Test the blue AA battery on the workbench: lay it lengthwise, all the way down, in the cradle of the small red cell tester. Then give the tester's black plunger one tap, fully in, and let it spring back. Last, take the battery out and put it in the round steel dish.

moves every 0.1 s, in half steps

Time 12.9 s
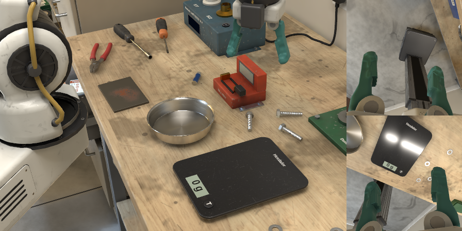C534 R526595435500600500590500457072e467500403 L377589516500600500591500458072e367498448

R498498498500500500462 L498498498
R496500504
R495504514502500500500
R488514535504498498500
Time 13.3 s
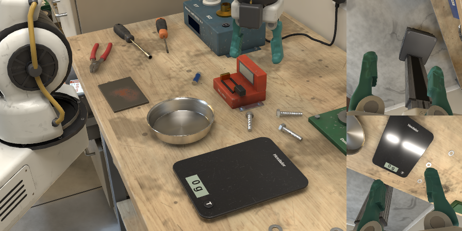C534 R525596437500600501591500458043e468500404 L377589516500600500591500458072e367498448

R481524559506496496500
R474530579508496496500
R471534592510496496500
R469536596510496496500
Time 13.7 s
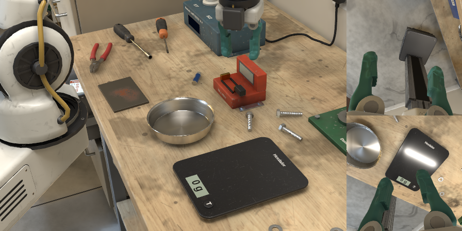C534 R521602452503600505592500460034e471503410 L377589516500600500591500458072e367498448

R467538598510496496500
R469538598510496496500
R469538598512494495500
R469536596512494495500
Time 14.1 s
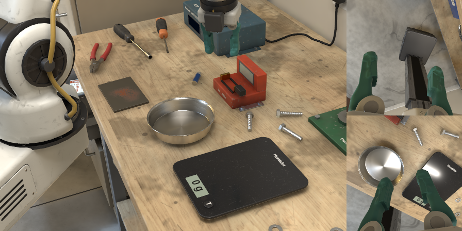C534 R514612476505599513593500464034e474509420 L376589516500600500591500458072e367498448

R469536598512496497500
R469538598512496497500
R471538598512496495500
R473540595510496496500
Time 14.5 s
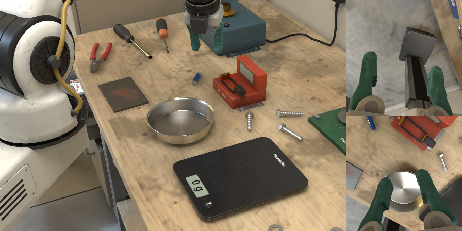C534 R507620498507598520594500466034e475518432 L376589516500600500591500458072e367498448

R473542593510496496500
R474548587510496496500
R478552583510496497500
R482560577510496497500
